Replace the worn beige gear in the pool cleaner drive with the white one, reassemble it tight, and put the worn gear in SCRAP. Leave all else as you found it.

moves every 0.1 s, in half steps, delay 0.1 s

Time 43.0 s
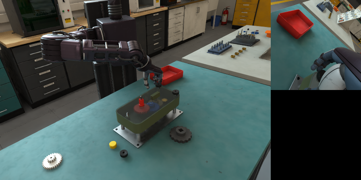C531 R510601436500600500579500562036t512515604i520561605m505566606r492534555l482533550e432544409

R551502511m500499499
R529500478i500502500m500501500
R518498466m500502501
R528500466t493500500
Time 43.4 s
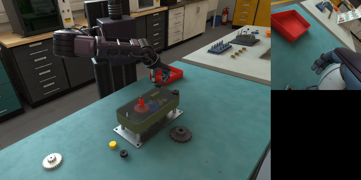C531 R518601438499600501579500562035t520515604i520563605m506563605r492534555l482533550e439545409

R539500468t490500500
R519500460t486505500
R471500447t488512499
R440500459t496506500e433504498
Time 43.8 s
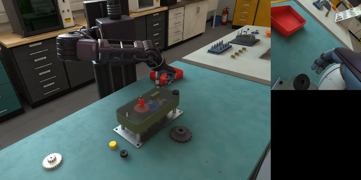C531 R522601430499600500579500562039t512513605i520564605m506564605r492534555l482533550e438548408

R449498496t501501500e452494501
R473498528t503499500
R481500542t503499500i501495500
R469498540i501492500
